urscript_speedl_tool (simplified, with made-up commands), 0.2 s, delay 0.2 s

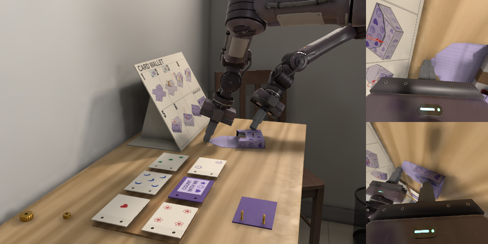R 241 362 1140, -54 69 -48, 81 57 -8, 0. L 78 391 1106, -35 93 4, 93 36 -10, 0. Base. Camera 406, 0 29 96, 100 1 0

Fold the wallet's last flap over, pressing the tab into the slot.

right: speedl(in_tool([0.000, 0.000, 0.000, 0.00, 0.00, 0.00]), a=5)
right: rq_move(255)
left: speedl(in_tool([-0.002, 0.006, -0.019, 0.00, 0.01, -0.02]), a=5)
left: rq_move(255)
set_base([0.000, 0.000, 0.00])
